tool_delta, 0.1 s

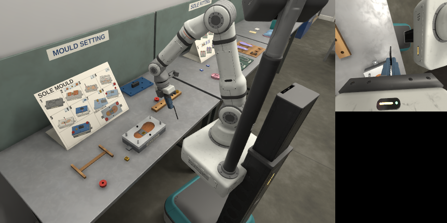R 60 736 925, 34 93 -13, 60 -32 -73, 4. Base. Camera 885, 4 64 77, 100 -6 0

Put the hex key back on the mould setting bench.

R538465520484501473501 B500500500
